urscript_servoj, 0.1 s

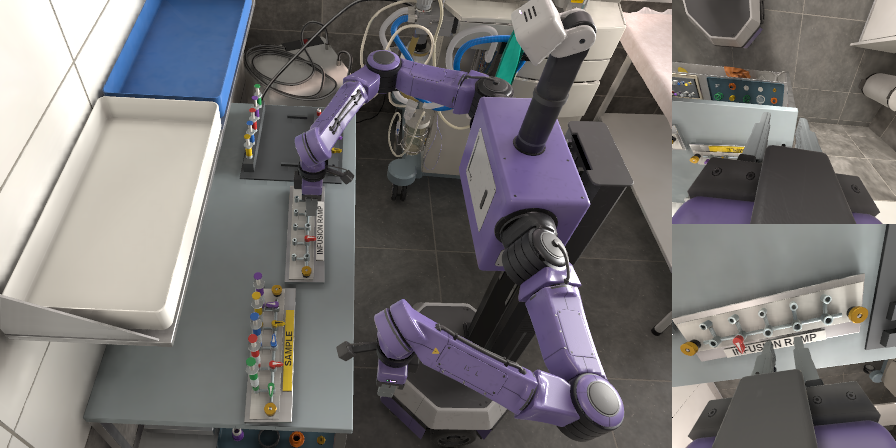R joints 90 28 88 91 -57 -106 98, 517 -68 82, 1 1 -100, -2 -100 -1, 28. L joints 114 101 80 123 -39 -130 -117, 360 440 162, 0 0 -100, 12 99 0, 38. Torso joints 768. Camera 496 864 1159, -3 -63 -78, -100 0 4
servoj([1.5774, 0.4857, 1.5284, 1.5947, -0.9879, -1.8414, 1.7094]) # right
rq_move(178) # right
servoj([1.9842, 1.7640, 1.4045, 2.1393, -0.6802, -2.2776, -2.0484]) # left
rq_move(151) # left
set_torso([0.768])

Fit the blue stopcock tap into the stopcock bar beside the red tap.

servoj([1.5696, 0.6852, 1.5351, 1.7278, -0.9893, -1.8551, 1.6496]) # right
servoj([1.9845, 1.7637, 1.4065, 2.1384, -0.6774, -2.2811, -2.0466]) # left
set_torso([0.767])
